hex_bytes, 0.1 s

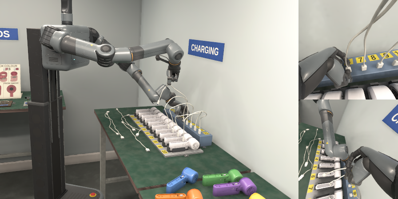R 129 316 1535, -9 100 -1, 22 3 98, 0, tips 18 39 108, 24 51 109, 6 45 64, -14 43 56. L 240 551 1630, 21 91 -35, -84 -2 -55, 0, tips 17 -34 108, 24 -53 109, 6 -45 63, -14 -43 57. Base. Camera 627, 1 25 97, 100 -5 0

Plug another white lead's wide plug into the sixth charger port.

800800800800800800FFF8008008008008008008008008008008008007E97FC8267F780381BFF6800800800800800800800800800800800800800800800
